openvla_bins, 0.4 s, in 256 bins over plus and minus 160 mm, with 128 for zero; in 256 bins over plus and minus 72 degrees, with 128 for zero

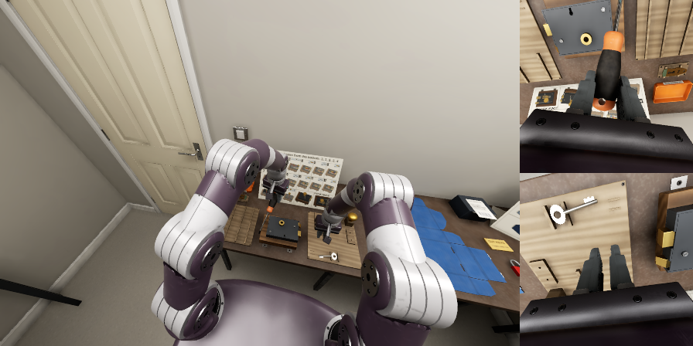R 280 280 786, 0 70 71, -98 -15 15, 15. L 67 107 764, 4 66 75, -87 -35 35, 33. Base. Camera 1746, 0 -71 -70

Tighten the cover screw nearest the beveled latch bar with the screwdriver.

128 128 128 128 128 128 42 138 117 117 168 147 113 54 128 128 128
